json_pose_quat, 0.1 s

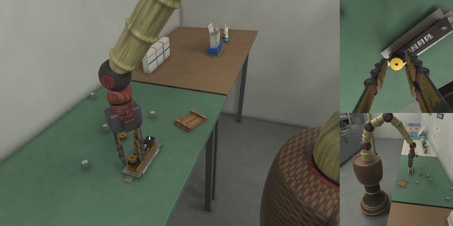R 528 287 70, 0 1 -100, -22 -98 -1, 37. Base. Camera 5 574 618, 62 -54 -57, -69 -72 -7
{"arm": {"position": [0.528, 0.287, 0.070], "rotation": [0.003, -0.994, 0.110, 0.000], "gripper": 0.037}, "base": [0.000, 0.000, 0.000]}

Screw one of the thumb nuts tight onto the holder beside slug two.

{"arm": {"position": [0.528, 0.288, 0.070], "rotation": [0.002, -0.994, -0.108, 0.001], "gripper": 0.020}}
